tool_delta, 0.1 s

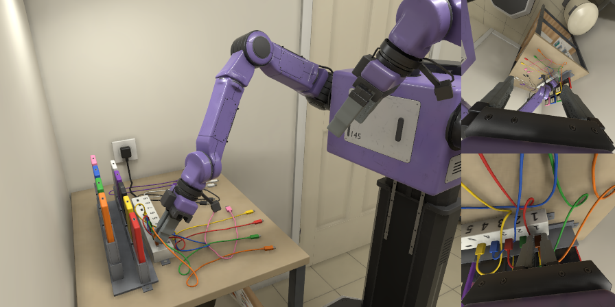R -192 504 710, -55 80 -26, 42 0 -91, 15. L 217 184 608, -39 86 33, -65 0 -76, 94. Base. Camera 1343, -1 37 93, 100 3 0

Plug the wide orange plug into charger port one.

R508500510500502500485 L499502501500500500500 B500500500
